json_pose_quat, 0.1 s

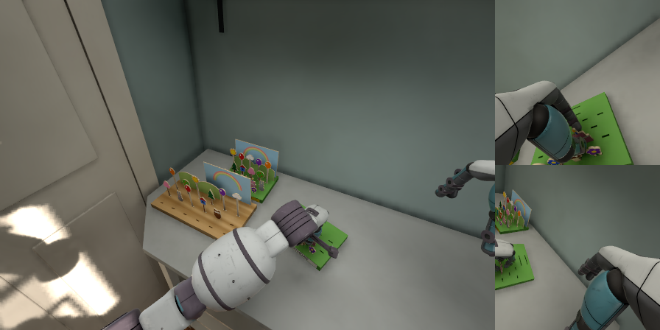R 546 -391 323, 0 0 -100, 100 0 0, 119, tips 21 -14 152, 30 130 154, 6 130 155. L 654 -139 56, 13 -7 -99, -88 46 -14, 3, tips 21 -41 153, 24 -75 155, 9 -54 92. Base. Head 7 37. Camera 187 11 685, 79 10 -61, 13 -99 0
{"right": {"position": [0.546, -0.391, 0.323], "rotation": [0.000, 0.707, 0.707, 0.000], "gripper": 0.119, "thumb": [0.021, -0.014, 0.152], "index": [0.030, 0.130, 0.154], "middle": [0.006, 0.130, 0.155]}, "left": {"position": [0.654, -0.139, 0.056], "rotation": [0.038, -0.518, 0.852, -0.062], "gripper": 0.003, "thumb": [0.021, -0.041, 0.153], "index": [0.024, -0.075, 0.155], "middle": [0.009, -0.054, 0.092]}, "base": [0.000, 0.000, 0.000], "head": [0.127, 0.652]}

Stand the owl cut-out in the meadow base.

{"left": {"position": [0.654, -0.139, 0.062], "index": [0.024, -0.076, 0.155]}}
